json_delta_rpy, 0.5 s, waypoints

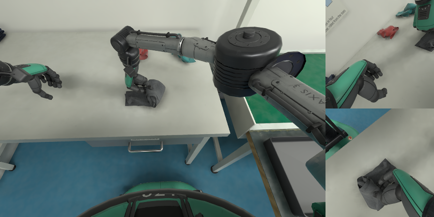R 520 36 837, 10 -65 -75, -10 74 -66, 3, tips 19 35 125, 24 53 126, 5 51 126, -13 48 122, -27 49 109. L 468 362 905, 0 0 -100, -98 18 0, 36, tips 15 -21 124, 21 -72 125, 4 -73 125, -12 -73 122, -28 -75 109. Base. Head -3 52. Camera 117 -4 1307, 54 -3 -84, -5 -100 1

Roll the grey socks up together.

{"right": {"position": {"x": 0.4, "y": 8.0, "z": -6.0}, "rotation": {"roll": -3.5, "pitch": -0.3, "yaw": 3.2}, "grip": 0.00, "thumb": {"thumb_x": -0.2, "thumb_y": 35.4, "thumb_z": -16.5}, "index": {"index_x": -4.7, "index_y": -17.8, "index_z": -8.5}, "middle": {"middle_x": 0.2, "middle_y": -10.0, "middle_z": -5.5}, "ring": {"ring_x": 0.1, "ring_y": 0.4, "ring_z": 0.3}, "little": {"little_x": 0.1, "little_y": 0.0, "little_z": 0.0}}, "left": {"position": {"x": -0.4, "y": -0.3, "z": 0.2}, "rotation": {"roll": 0.0, "pitch": 0.0, "yaw": -0.1}, "thumb": {"thumb_x": 0.3, "thumb_y": 0.5, "thumb_z": 0.2}, "index": {"index_x": -0.4, "index_y": -0.4, "index_z": 0.0}, "middle": {"middle_x": 0.3, "middle_y": 0.6, "middle_z": 0.0}, "ring": {"ring_x": 0.2, "ring_y": 0.2, "ring_z": -0.1}, "little": {"little_x": -0.1, "little_y": 0.7, "little_z": 0.1}}, "head": {"pan": -0.1, "tilt": 0.0}}
